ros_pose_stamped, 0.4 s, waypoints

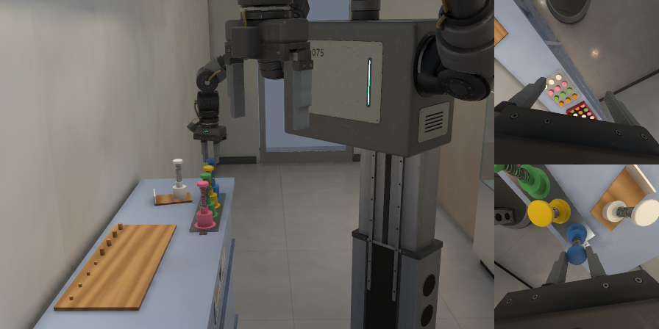R -44 -717 152, 0 0 -100, 37 -93 0, 34. L 576 236 524, 0 0 -100, 0 100 0, 110. Base. Camera 1051 741 657, -63 -73 -28, -75 66 -3
right_pose: {position: {x: -0.0439, y: -0.7171, z: 0.1515}, orientation: {x: -0.982, y: -0.188, z: -0.002, w: 0.000}}
right_gripper: {position: 0.0341}
left_pose: {position: {x: 0.5758, y: 0.2361, z: 0.5243}, orientation: {x: 0.000, y: -1.000, z: 0.000, w: 0.000}}
left_gripper: {position: 0.1100}
base: {forward: 0.0000, left: 0.0000, turn_left: 0.000}

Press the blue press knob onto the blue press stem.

right_pose: {position: {x: -0.0437, y: -0.7173, z: 0.1492}, orientation: {x: -0.982, y: -0.188, z: -0.001, w: 0.000}}
right_gripper: {position: 0.0543}
left_pose: {position: {x: 0.5758, y: 0.2356, z: 0.5243}, orientation: {x: 0.000, y: -1.000, z: 0.000, w: 0.000}}
base: {forward: -0.0001, left: 0.0000, turn_left: 0.000}
